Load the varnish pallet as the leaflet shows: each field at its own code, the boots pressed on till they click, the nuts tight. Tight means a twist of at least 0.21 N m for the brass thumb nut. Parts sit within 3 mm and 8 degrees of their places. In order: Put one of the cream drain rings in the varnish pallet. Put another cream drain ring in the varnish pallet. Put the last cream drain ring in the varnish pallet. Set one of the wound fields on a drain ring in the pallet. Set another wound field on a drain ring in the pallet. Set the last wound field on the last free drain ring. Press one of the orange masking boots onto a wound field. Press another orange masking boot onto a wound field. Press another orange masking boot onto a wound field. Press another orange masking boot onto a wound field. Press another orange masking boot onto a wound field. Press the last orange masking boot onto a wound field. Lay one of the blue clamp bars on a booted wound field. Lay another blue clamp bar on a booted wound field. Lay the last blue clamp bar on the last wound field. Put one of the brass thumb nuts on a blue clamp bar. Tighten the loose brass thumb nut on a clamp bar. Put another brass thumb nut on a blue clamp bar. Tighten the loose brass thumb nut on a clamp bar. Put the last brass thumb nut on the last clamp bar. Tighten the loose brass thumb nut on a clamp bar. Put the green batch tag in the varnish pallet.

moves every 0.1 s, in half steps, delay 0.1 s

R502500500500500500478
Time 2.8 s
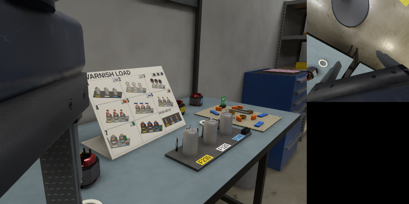C514 R487532261500600500505500400110e566443260

R498506512500502502500
R492516529499504504500
R486530555499504508500
R479542576500506512500
R477550588500510514500
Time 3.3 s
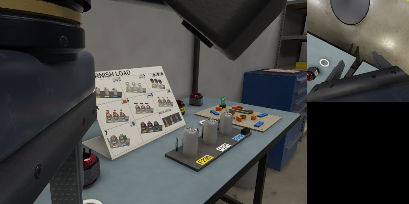C514 R484537269496600500502500400088e564443262

R477552590500510514500
R477552592502510514500
R475552591502510514500
R475550589502510514500
R477552592504510517500
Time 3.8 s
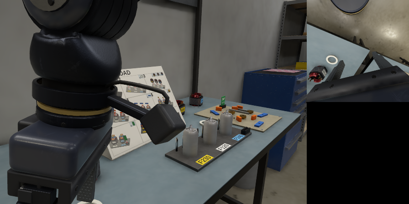C514 R477551294483599501492500400088e556446270

R477552592504510517500
R477550590502508514500
R475550591502508514500
R474552593504510515500
R477550590504510515500
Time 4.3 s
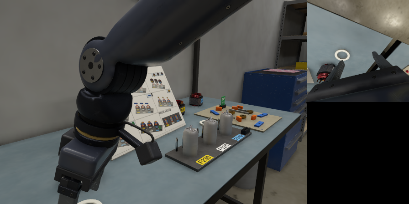C514 R471566319470595505484500401088e546454283

R477548588504510515500
R482538570503508510500
R488524543503504507500
R493510523501502504500
R499504510501502504500
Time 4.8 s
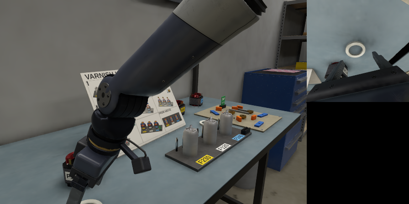C514 R466576337462592509477500403088e538464295

R499502504
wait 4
R502498500
hold
hold
R502498498
hold
R502498500
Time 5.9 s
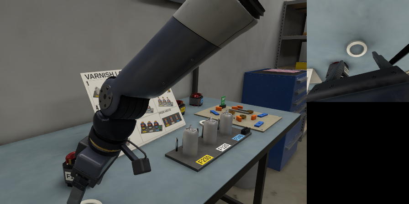C514 R465576338460591510477500403088e538464296

R502498500
hold
R502506498
R502518498
R501530496
R501536496500500498500
R500532498
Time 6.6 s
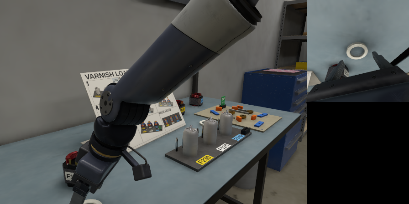C514 R466579338460591510477500403088e537466297

R500522500
R502512498
R502504498
hold
R500498500500500500467
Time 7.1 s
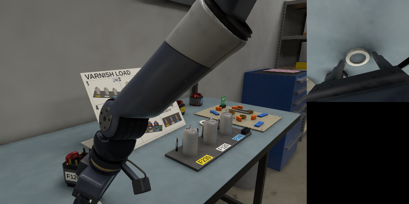C514 R466586338461592510477500403088e534469299

hold
hold
R502498498
hold
hold
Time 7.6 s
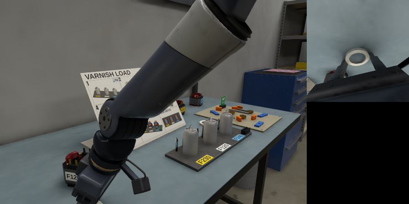C514 R466586338461592510477500403069e534469299

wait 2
R505480505500502502500
R514462512500506502500
R538452532500510500500
R557450553500514500500
R567452564500516500500
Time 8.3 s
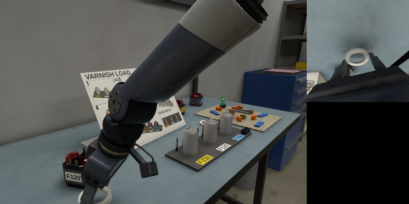C514 R471578343461591512471500404068e539465298

R571458565500516500500
R571462567500516500500
R571464569500518500500
R571464567500518498500
R573464567500516498500
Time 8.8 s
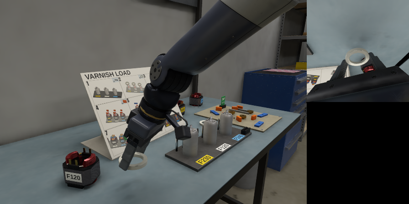C514 R488568359463591517458499409068e552458302

R573464569500516500500
R575466568500516500500
R571466565500516500500
R573466569502518500500
R573466569502518500500
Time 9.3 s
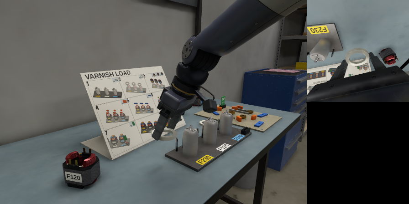C514 R510557380466591522443499418068e563456305

R573468567500516500500
R571474565500516498500
R568482562500518498500
R548496545500514500500
R525508524502508500500
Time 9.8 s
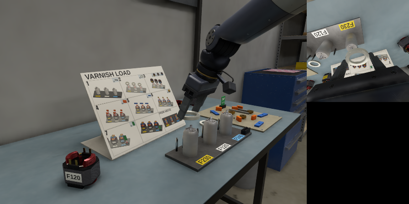C514 R529551398470592527431499428068e570457310

R511506510502504500500
R506502503
hold
hold
R500500498
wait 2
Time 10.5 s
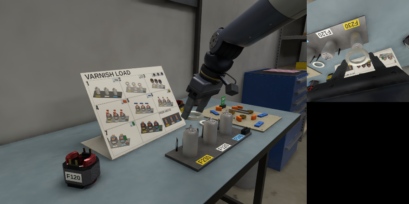C514 R532552401471591529429499430068e571458313

hold
hold
hold
R499500496
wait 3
R497510495500502498500
R493522491
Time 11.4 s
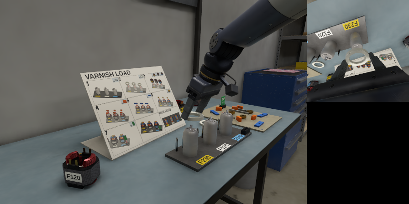C514 R532553400471591529429500430068e571458313

R495534493
R499542496500502500500
R500542498
R500534498502500500500
R500536498
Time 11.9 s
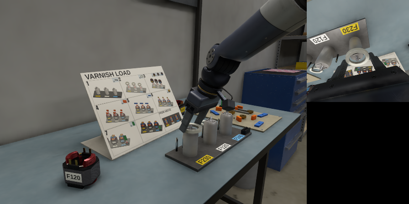C514 R531563399472592529428500431068e569461316

R500542498
R500550498
R500554498
R500552498
R500548498
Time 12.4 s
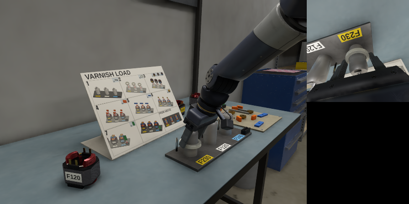C514 R531576399472591530428500431068e568466321

R500534498
R500520498
R500508498
hold
R500500498
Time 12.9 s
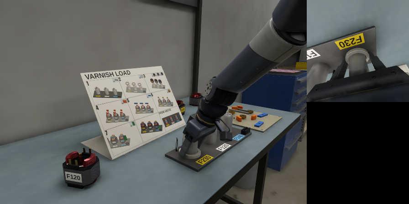C514 R531583399472591530428500431068e566470324

hold
R500500498500500500513
hold
hold
hold
R500494498
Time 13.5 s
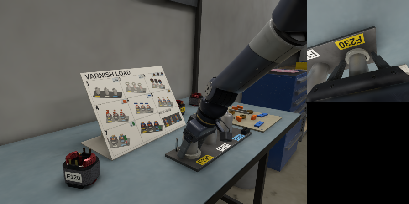C514 R531584399472591530428500431081e566470325

R500478498
R500454498
R500424500
R500402498
R500394498
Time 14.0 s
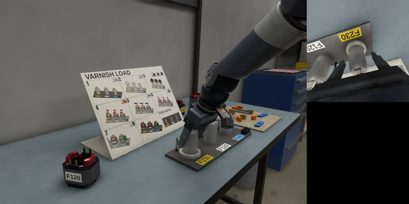C514 R531571399472591530428500431081e568466320

R500402498
R500424500
R500454498
R500478500
hold
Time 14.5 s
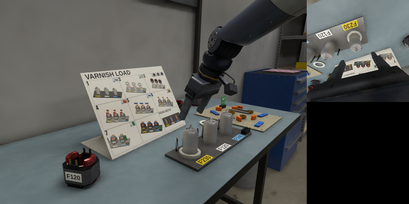C514 R531551399472591530428500431081e571458311

hold
hold
R500498498
B500496496
B501489489
B501480482
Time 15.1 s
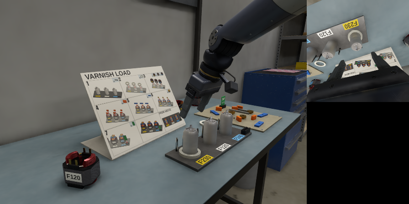C514 R532551401472591530427501432081e571457312

B501472475
B501465468
B501459461
B501452455
R500500500 B501446450
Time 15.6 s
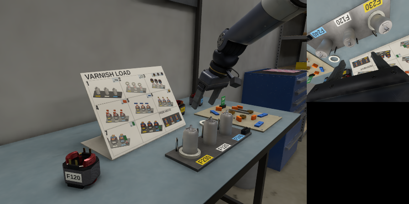C514 R548551427476591533419501441081e576457331

B501441446
B501437442
B501435439
B501432436
B500430435
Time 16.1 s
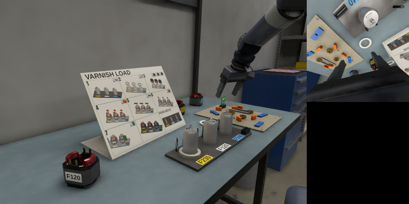C514 R585551469484591537408500460081e591457368

B500430435
B500430435
B501433437
B501435439
B501437442
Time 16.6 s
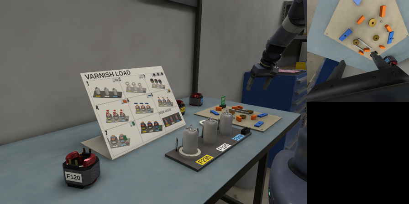C514 R637551505493591540401500483081e618457406

B501442446
B501449452
B501454457
B501460464
B501467469
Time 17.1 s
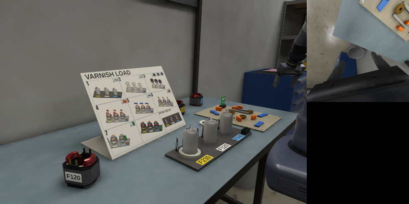C514 R681551524501591541400500502081e646457431

B501475476
B501483484
B500491492
hold
hold
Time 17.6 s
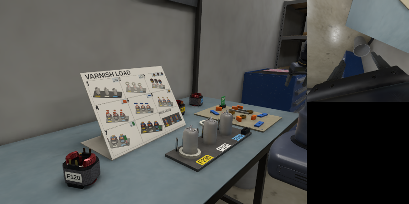C514 R698551528504591540400500509081e658457439

hold
hold
hold
hold
R478500497498504500506
R452502495494510501500
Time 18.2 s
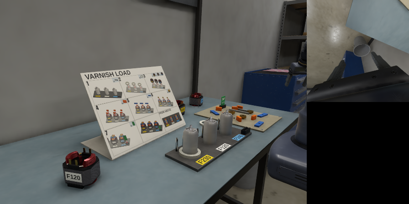C514 R698551528504591540400500509081e658457439

R420502494490516503500
R400504493486518502500
R394504493486520502500
R392504490485522504500
R392502490487520504500
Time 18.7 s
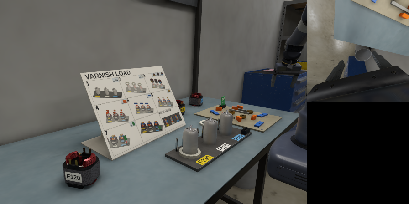C514 R679552527507595532402500521087e648454439

R390504492485520504500
R392506492485522506500
R392506492487522508500
R390504492487520508500
R390502492487520508500
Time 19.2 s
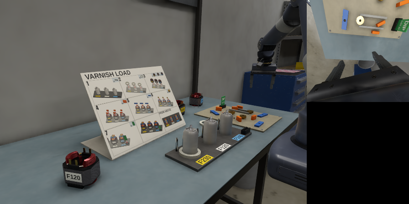C514 R646554524508598516409501542087e635454442

R390504492487520508500
R388504492489522508500
R388504492489522508500
R388502492488520510500
R390504492488520510500
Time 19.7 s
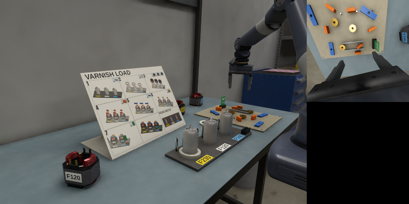C514 R616555523503600503420501560087e624458446

R390504494488520510500
R390502494490520511500
R388502494490522513500
R388502492490522513500
R390504494490520513500
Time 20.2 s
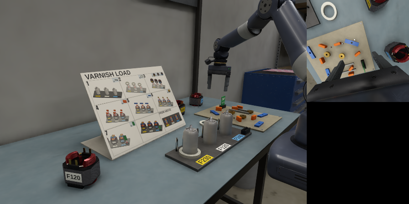C514 R585556521493600493433501574087e612464451

R390502494492520513500
R390502494492522513500
R388502494492522513500
R387502496494520513500
R389502496496520516500
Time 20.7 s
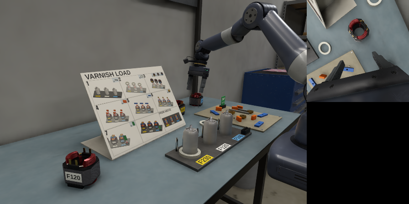C514 R554557520480597487450501586087e601472455

R391500496496520516500
R389500496494522515500
R389502496496522516500
R389506496496522516500
R389510498496522516500
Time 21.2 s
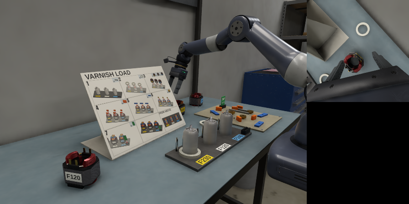C514 R523558519466593488468501595087e588483457

R391522498498522516500
R401536500499524518500
R419556500500522516500
R439568501500520514500
R467558503500514512500
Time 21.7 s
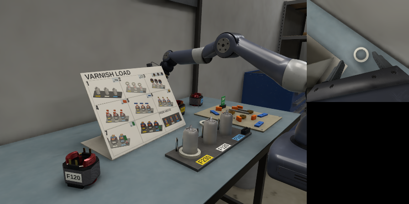C514 R494567518451587494488500599087e576499458

R490536503501508508500
R502520502
R502508500
R502504500
hold
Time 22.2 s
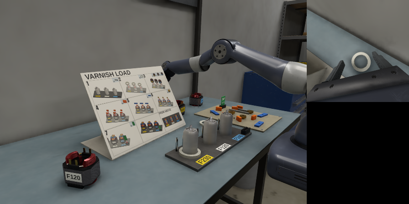C514 R490576519446584497496500600087e575504458

hold
hold
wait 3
R506498501
hold
hold
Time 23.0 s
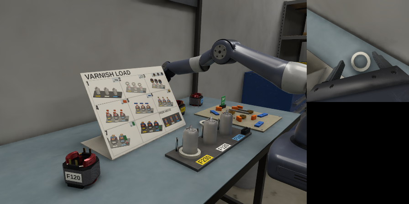C514 R490577519446584498496500600087e575504458

R502498498
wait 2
R502508498
R502520500500502500500
R502530500
R502532500
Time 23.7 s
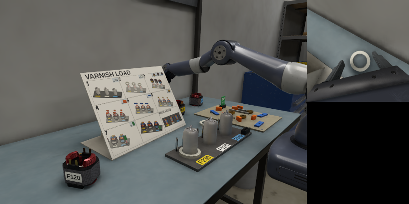C514 R490580519446584498496500600087e575505459

R502528500
R502516500
R502508500
hold
hold
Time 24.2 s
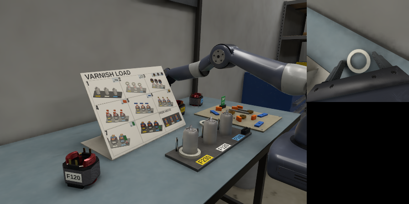C514 R490586519446584498496500600087e574508459

R502498498500500500467
hold
hold
hold
hold
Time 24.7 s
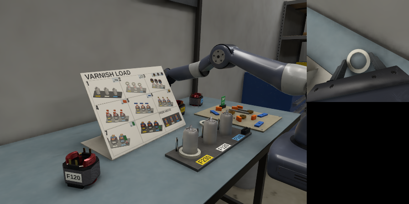C514 R490586519446584498496500600069e574508459

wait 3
R502476498
R506450499
R518424501500504500500
R534410503500506500500
R556414506500506500500
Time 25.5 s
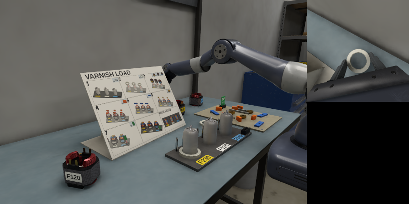C514 R491579519446584498497500600068e576502458

R577432509500506500500
R593454512500506500500
R602474509500506500500
R603486501498506500500
R605488487498506500500
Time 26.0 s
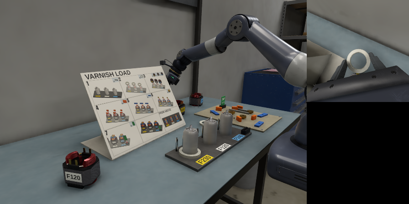C514 R513561522445584502504500600068e589480455

R600488468500508498500
R590488450500508498500
R579488433500506500500
R570488421500506500500
R559488412500506498500
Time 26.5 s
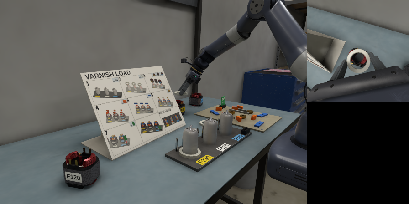C514 R539558512445583506511500599068e604462445

R550488408498506498500
R544488403498506500500
R542488403498506500500
R542488403500506500500
R544488403500506500500
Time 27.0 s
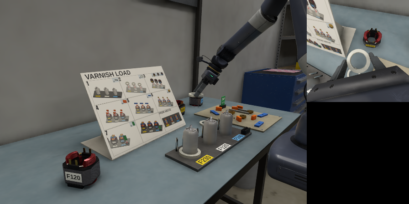C514 R553555487446584509517500599068e614448426

R544490405498506500500
R542490405498504500500
R542492405500504500500
R542494405500506500500
R542498407498506500500
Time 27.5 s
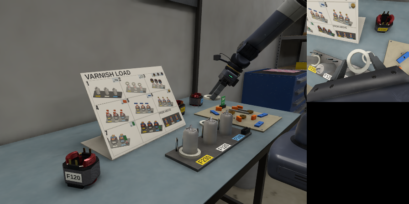C514 R565552460446584513523500597068e625441403

R539504415498506500500
R529512442
R515514470500502498500
R506512489
R503506494
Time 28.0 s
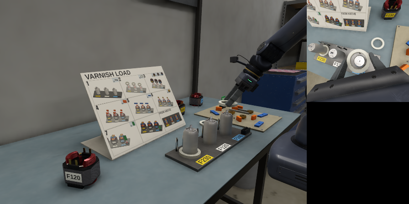C514 R573554441447584515527500596068e635440388

hold
R500500500
hold
R500500500
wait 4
R500500502
R500502502
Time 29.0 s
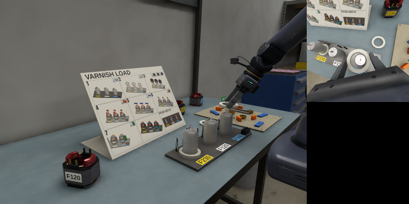C514 R573554440448584515527500596068e635440388

hold
hold
hold
R500512502500502502500
R497526504
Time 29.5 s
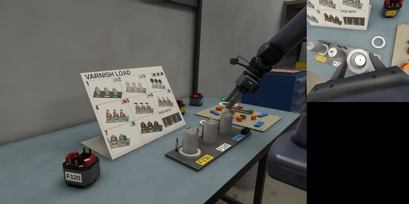C514 R573555440448584515527500596068e635440388

R497534506
R497536504
R500536502
R500534500
R500534500
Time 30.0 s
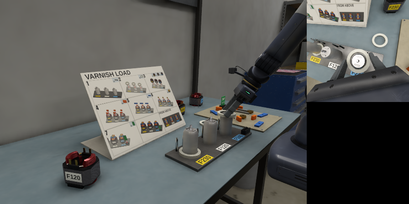C514 R573565441447584515528500596068e627440400

R500534502
R500532502
R500532502
R500534502
R500534502
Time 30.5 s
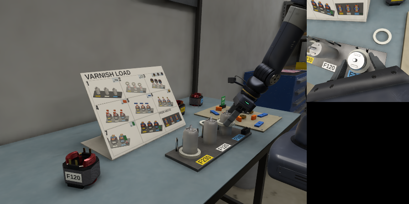C514 R573574441447584515528500596068e618443412

R500534502
R499532504
R499526504
R499520504
R499510504
